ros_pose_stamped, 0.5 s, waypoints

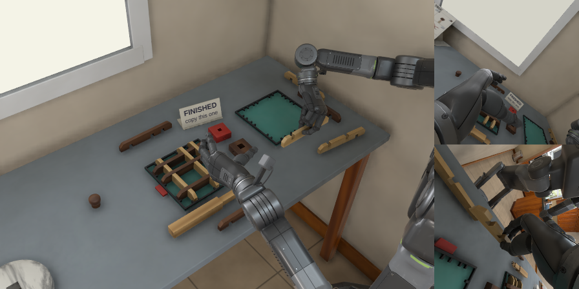R 425 -223 105, 16 45 -88, -94 33 0, 7, tips 15 38 125, 22 60 124, 4 60 124, -10 40 66, -21 39 60. L 492 120 278, 35 -91 -22, -93 -33 -13, 96, tips 15 12 123, 21 -106 124, 4 -106 125, -13 -107 122, -28 -104 102. Base. Camera 99 833 1057, 37 -62 -69, -85 -53 2
right_pose: {position: {x: 0.4251, y: -0.2230, z: 0.1049}, orientation: {x: -0.561, y: 0.791, z: 0.140, w: 0.199}}
right_gripper: {position: 0.0072}
right_thumb: {thumb_x: 0.0153, thumb_y: 0.0376, thumb_z: 0.1249}
right_index: {index_x: 0.0219, index_y: 0.0599, index_z: 0.1242}
right_middle: {middle_x: 0.0038, middle_y: 0.0596, middle_z: 0.1238}
right_ring: {ring_x: -0.0100, ring_y: 0.0399, ring_z: 0.0663}
right_little: {little_x: -0.0214, little_y: 0.0393, little_z: 0.0598}
left_pose: {position: {x: 0.4918, y: 0.1204, z: 0.2779}, orientation: {x: 0.614, y: -0.483, z: 0.537, w: 0.318}}
left_gripper: {position: 0.0960}
left_thumb: {thumb_x: 0.0150, thumb_y: 0.0119, thumb_z: 0.1231}
left_index: {index_x: 0.0211, index_y: -0.1056, index_z: 0.1242}
left_middle: {middle_x: 0.0040, middle_y: -0.1062, middle_z: 0.1253}
left_ring: {ring_x: -0.0126, ring_y: -0.1069, ring_z: 0.1215}
left_little: {little_x: -0.0282, little_y: -0.1044, little_z: 0.1022}
base: {forward: 0.0000, left: 0.0000, turn_left: 0.000}

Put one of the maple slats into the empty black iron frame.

right_pose: {position: {x: 0.4252, y: -0.2229, z: 0.1107}, orientation: {x: -0.561, y: 0.791, z: 0.142, w: 0.199}}
right_gripper: {position: 0.0000}
right_thumb: {thumb_x: 0.0150, thumb_y: 0.0522, thumb_z: 0.1199}
right_index: {index_x: 0.0215, index_y: 0.0541, index_z: 0.1222}
right_middle: {middle_x: 0.0041, middle_y: 0.0547, middle_z: 0.1217}
right_ring: {ring_x: -0.0101, ring_y: 0.0404, ring_z: 0.0661}
right_little: {little_x: -0.0211, little_y: 0.0389, little_z: 0.0596}
left_pose: {position: {x: 0.4918, y: 0.1199, z: 0.2777}, orientation: {x: 0.614, y: -0.483, z: 0.537, w: 0.318}}
base: {forward: 0.0004, left: 0.0009, turn_left: -0.001}
